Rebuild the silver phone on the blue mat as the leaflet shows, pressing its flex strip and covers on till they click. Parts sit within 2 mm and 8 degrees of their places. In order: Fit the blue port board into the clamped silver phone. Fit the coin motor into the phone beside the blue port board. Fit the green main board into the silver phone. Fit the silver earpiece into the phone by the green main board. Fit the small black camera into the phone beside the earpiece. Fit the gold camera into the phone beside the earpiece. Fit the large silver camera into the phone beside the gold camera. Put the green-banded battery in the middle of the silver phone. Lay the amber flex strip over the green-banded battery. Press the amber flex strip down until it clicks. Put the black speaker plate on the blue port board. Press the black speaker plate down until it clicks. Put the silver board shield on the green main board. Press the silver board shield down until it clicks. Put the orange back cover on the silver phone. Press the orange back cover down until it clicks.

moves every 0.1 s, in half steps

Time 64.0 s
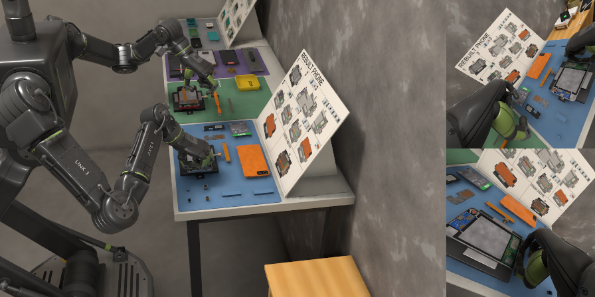C534 R477708532501600500600499509002t518534606i519557608m506545565r490542558l479541552e433684459 L477677593500600500407500537025t516481606i517425608m507456575r490460566l479461559e407669645

hold
Rt500501500i500503500m500500501r500500501l500500501
Rt500501500m500500502r500500502
R498492499
R499488497t500505500i500495500m500499509r500499507l501498507
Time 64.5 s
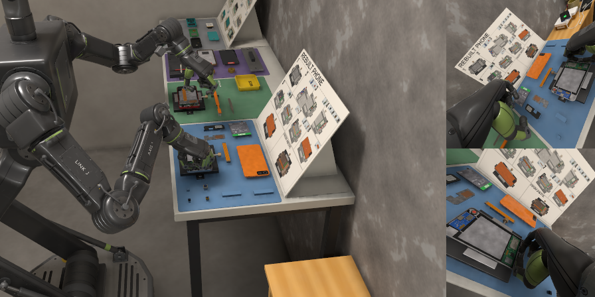C534 R477707532501600500600499509004t518534606i519560608m506545567r490541560l478541553e433683459 L477677593500600500407500537025t516481606i517425608m507456575r490460566l479461559e407669645

R499490497
Ri500495500
Ri501495499l500500502
Rt500501500i501495499
Rt500501500
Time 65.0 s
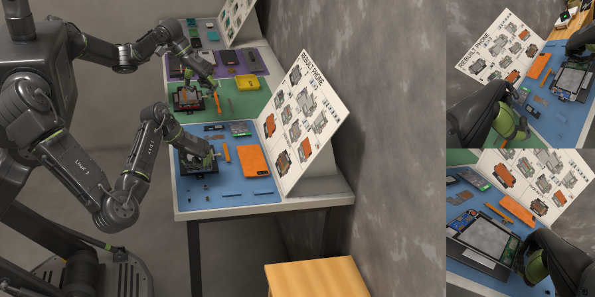C534 R477706532501600500600499509000t518539606i519552608m507544575r490540566l479539560e433683459 L477677593500600500407500537025t516481606i517425608m507456575r490460566l479461559e407669645

Rt500499499m500500499
R498502499t500503498i500496498m500500497r500500498l500500498
R497504501r500500497
Rm500500497l501500497
R496500502t500502500i500498500m500500497r500500497l501500497
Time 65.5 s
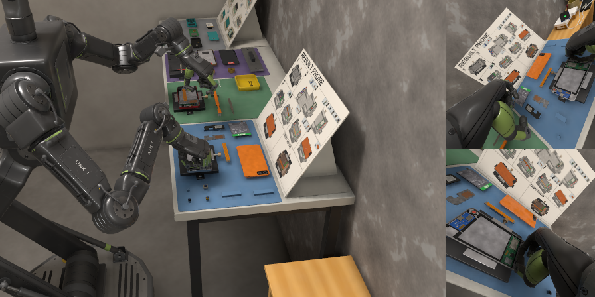C534 R477707532501600500600499509000t517539606i519550607m507544571r490540563l479539557e433683459 L477677593500600500407500537025t516481606i517425608m507456575r490460566l479461559e407669645

R500500500m500500497r500500497
R502500497i500498499m500500497l500501498
R500500493t501504499r499501499
R496500492t501505498i501497498m500500498r499501498l500501499
R494500498m500500497l500501498
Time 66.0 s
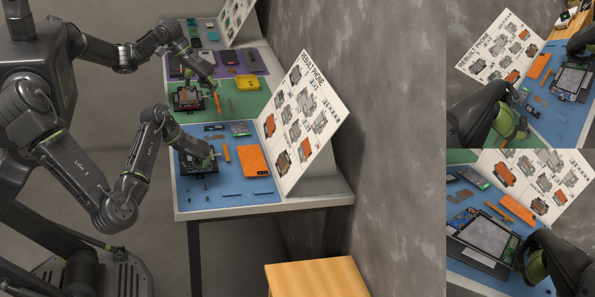C534 R477707532501600500600500509000t518540606i520550607m507544567r490541560l479540555e433683459 L477677593500600500407500537025t516481606i517425608m507456575r490460566l479461559e407669645

R493498503r500501498
R497498505i500497498r500501498l500501498
R501500503
R503500499m500501499r500501499
R503498495
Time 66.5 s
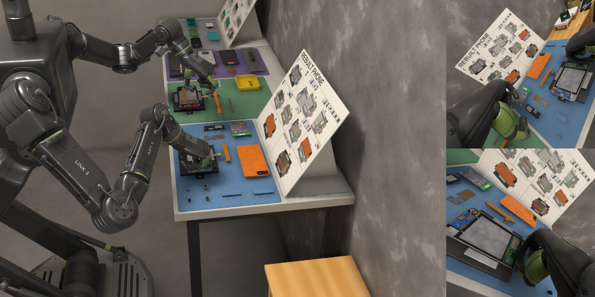C534 R477707533501600500600499509000t518540606i519550607m507544565r490542558l478541552e433684459 L477677593500600500407500537025t516481606i517425608m507456575r490460566l479461559e407669645

R502498494
R497500493
R494500498
hold
R499500502
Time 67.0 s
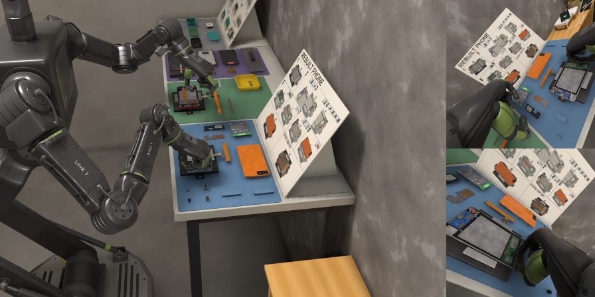C534 R476707532501600500600499509000t518540606i519550607m507545564r490542557l478541552e433684459 L477677593500600500407500537025t516481606i517425608m507456575r490460566l479461559e407669645

hold
hold
hold
R498492499
R498482496
R497470486t500502499i500499499m500500502r500499502l501499501
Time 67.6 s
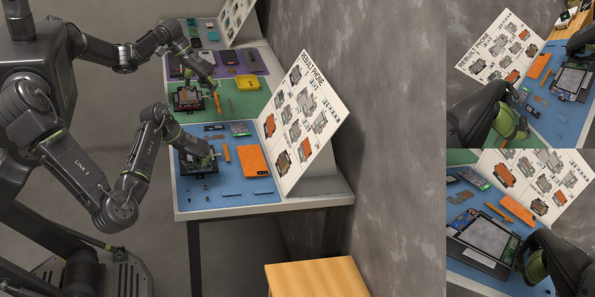C534 R477706532500600500600500509000t518540606i519550607m507545564r490542557l478541552e433683459 L477677593500600500407500537025t516481606i517425608m507456575r490460566l479461559e407669645

R494464469t500499500i499504500m500499505r500499505l501498503e507482476
R492470444500502500500t500496500i499507500m499499508r500499504l501498506
R491480420m499499504r500497504
R488490406500502500500m500500502r500498504l500500504
R488498406m500500502r500499503l500500502
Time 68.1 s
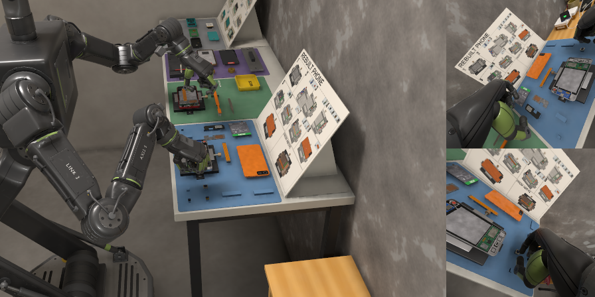C534 R475700515501600500600499507000t517536606i519557607m506544571r490539563l479539558e429678444 L477677593500600500407500537025t516481606i517425608m507456575r490460566l479461559e407669645

R489506411
R490514421498502499500r500501501
R492524444i500501500m500500502r500501501e460472445
R495530468
R498520484
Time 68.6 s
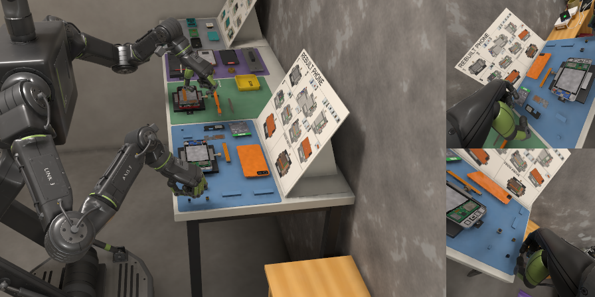C534 R473705497501600499600499506000t517536606i518558607m506543574r490540566l479539559e417671426 L477677593500600500407500537025t516481606i517425608m507456575r490460566l479461559e407669645

R499506494
R498500499
hold
hold
R497506512
R498514525502500501500
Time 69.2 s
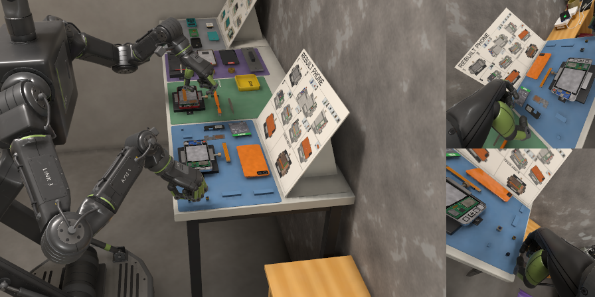C534 R473707497501600499600499506000t517536606i518559608m506543574r490540566l479539559e416672426 L477677593500600500407500537025t516481606i517425608m507456575r490460566l479461559e407669645

R497516527502498501500
R497514522
R498514511
R498512503
R497508501
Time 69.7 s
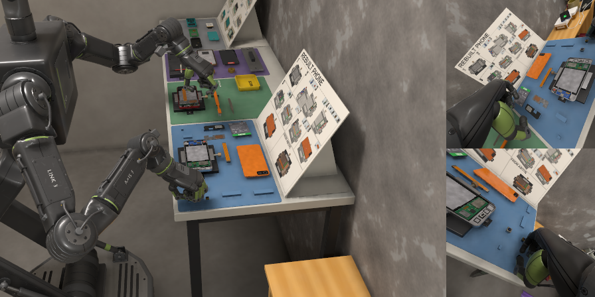C534 R473712502500600500600500507000t517536606i518559608m506543574r490540566l479539559e417676430 L477677593500600500407500537025t516481606i517425608m507456575r490460566l479461559e407669645

hold
R498500499
Rt500504500i500495500
hold
hold
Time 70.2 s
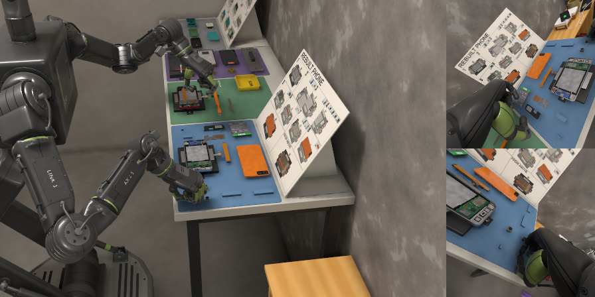C534 R473712502500600500600500507000t517538606i519556608m506543574r490540566l479539559e416676430 L477677593500600500407500537025t516481606i517425608m507456575r490460566l479461559e407669645

Rt500499500i500499500
Rt501501498i501497498m500500499r500500499l500500499
Rt501503498m500500497r500500497l500500497
Ri501496498
Rm500500497r500500497
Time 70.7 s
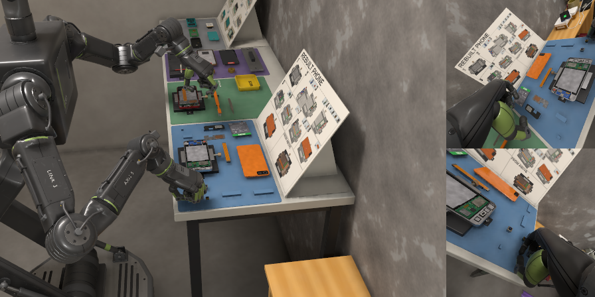C534 R473712502500600500600500507000t518537606i519555608m506544572r490540564l479539557e416676430 L477677593500600500407500537025t516481606i517425608m507456575r490460566l479461559e407669645

Rm500500497r500500497l501501498
Rm500500497l501501498
Rm500500497r500500497l501501498
Rm500500497r500500497l500500498
R497494501
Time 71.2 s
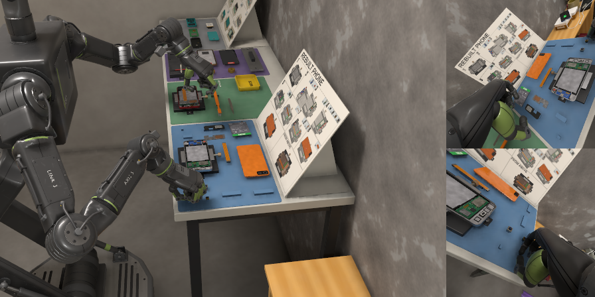C534 R473712502500600500600500507000t518537606i519555608m506544567r490540560l479540554e416676430 L477677593500600500407500537025t516481606i517425608m507456575r490460566l479461559e407669645

R499486502m500500497r500501498l500501498
R498470506
R499456516
R499448538t500504498m500501499r499501499
R499448559
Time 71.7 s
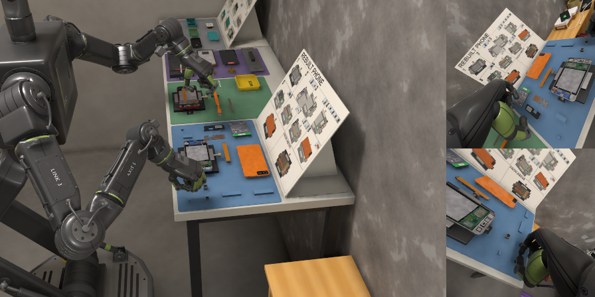C534 R473704506501600500600499507000t518537606i519555608m507544565r490541558l479541552e422676434 L477677593500600500407500537025t516481606i517425608m507456575r490460566l479461559e407669645

R498468578
R499490588500498500500
R498502590e540518584
R497508580
R498522549
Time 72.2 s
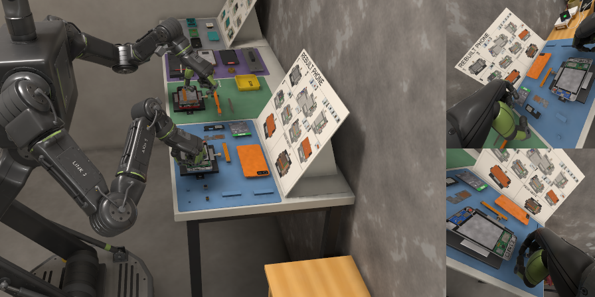C534 R472701529501600500600499508000t518537606i519555608m506545564r490542557l479541552e433682457 L477677593500600500407500537025t516481606i517425608m507456575r490460566l479461559e407669645

R498534521
R499526504
R498510499
hold
hold
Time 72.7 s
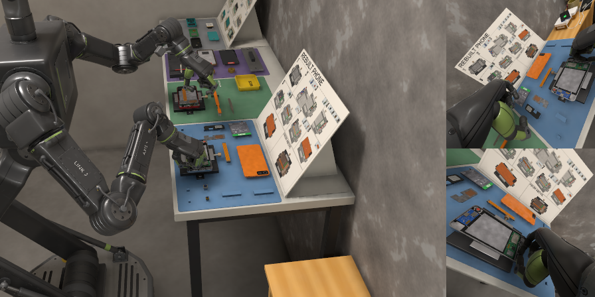C534 R472706532501600500600499508000t518537606i519555608m506545564r490542557l479541552e432684458 L477677593500600500407500537025t516481606i517425608m507456575r490460566l479461559e407669645

hold
R498500499
R498504499
R498504499
R498504499t500503499i500497499
Rt500501500i500499500
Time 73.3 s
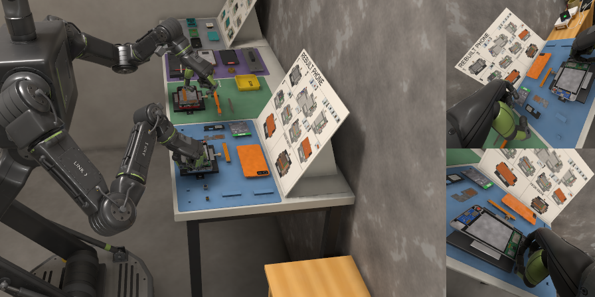C534 R472707532501600500600499508000t518537606i519555608m506545564r490542557l479541552e431685458 L477677593500600500407500537025t516481606i517425608m507456575r490460566l479461559e407669645

Rt500499500i500501500
R499494497t500498500i500502500
R499490497t500501499i500499499m500499510r500499509l500498507
Rt500504498i500496498m500499509r500499507l500498506
Rt501505498i501495498m500500504r500500503l500499503
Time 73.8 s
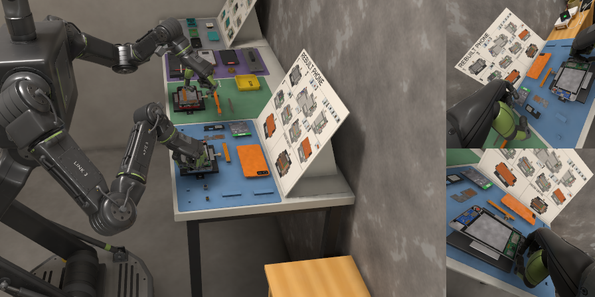C534 R473706531501600500600499508000t518537606i519555607m507543571r490540563l478539557e432684458 L477677593500600500407500537025t516481606i517425608m507456575r490460566l479461559e407669645

Rt500504501i500496501m500500503r500500503l501500503
Ri500498501
R498500499t500503501
R497504501t500500499
R497504501t500502498i501496498m500500498r500500498l500500498
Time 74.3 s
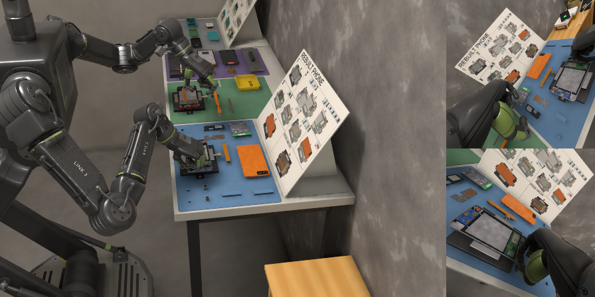C534 R472707532501600500600499508000t518541607i519552609m507543574r490540566l479539560e431684458 L477677593500600500407500537025t516481606i517425608m507456575r490460566l479461559e407669645

R497502501t500503498i501495497m500500497r500500497
R500500500t501502499i501497498m500500497l500500497
R502500497t501503498i501496498m500500497r500500497l500500497
R499500494t501504498m500500497r500500497
R494500494m500500497l501501498
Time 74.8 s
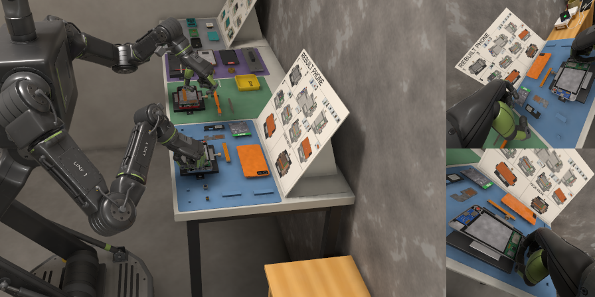C534 R473707532501600500600499508000t518540606i520551608m507543569r490540562l478539556e431685458 L477677593500600500407500537025t516481606i517425608m507456575r490460566l479461559e407669645

Rm500500497r500500497l501501498
R494500501m500500497l501501498
R496500502i500496498m500501498r500501498l500500498
R499500504m500501498r500501498l500501498
R502500501
